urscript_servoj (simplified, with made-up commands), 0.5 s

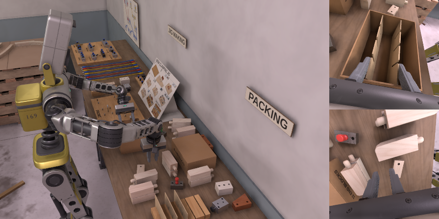R joints 105 57 -123 101 -81 66 129, 433 -280 130, -3 9 -100, -100 0 3, 25. L joints 30 48 -46 101 -84 64 -64, 401 118 80, -2 -74 -67, -100 2 0, 63. Torso joints 476. Base. Camera 110 -1416 1136, 27 81 -53, 95 -32 0
right: servoj([1.8283, 0.9878, -2.1524, 1.7674, -1.4050, 1.1485, 2.2583])
right: rq_move(198)
left: servoj([0.5206, 0.8411, -0.8019, 1.7548, -1.4707, 1.1088, -1.1215])
left: rq_move(109)
set_torso([0.476])
set_base([0.000, 0.000, 0.0000])

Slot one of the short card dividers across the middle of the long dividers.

right: servoj([1.8522, 1.1847, -2.1631, 1.6229, -1.6093, 1.2950, 1.9807])
left: servoj([0.5236, 0.8431, -0.8007, 1.7589, -1.4697, 1.1114, -1.1165])
set_torso([0.474])
set_base([0.000, 0.000, -0.0004])
